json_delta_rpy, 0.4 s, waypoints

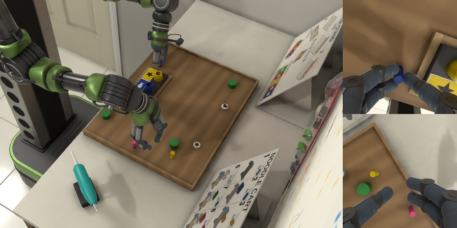R 590 -189 135, 23 -11 -97, -45 -89 0, 18, tips 0 -18 146, 12 17 147, -12 17 147. L 398 183 52, -1 5 -100, 23 -97 -5, 5, tips 0 13 146, 12 -10 146, -12 -9 147. Base. Camera 962 -787 1201, -28 54 -80, 87 50 3

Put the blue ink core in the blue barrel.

{"right": {"position": {"x": 0.1, "y": -0.1, "z": 0.0}, "thumb": {"thumb_x": 0.0, "thumb_y": 0.0, "thumb_z": 0.2}, "index": {"index_x": 0.0, "index_y": -0.2, "index_z": 0.2}, "middle": {"middle_x": 0.0, "middle_y": -0.2, "middle_z": 0.2}}, "left": {"position": {"x": 1.9, "y": -6.4, "z": 23.2}, "grip": 0.00, "thumb": {"thumb_x": 0.0, "thumb_y": -7.0, "thumb_z": -2.0}, "index": {"index_x": 0.0, "index_y": 4.8, "index_z": -0.9}, "middle": {"middle_x": 0.0, "middle_y": 2.1, "middle_z": -2.0}}}
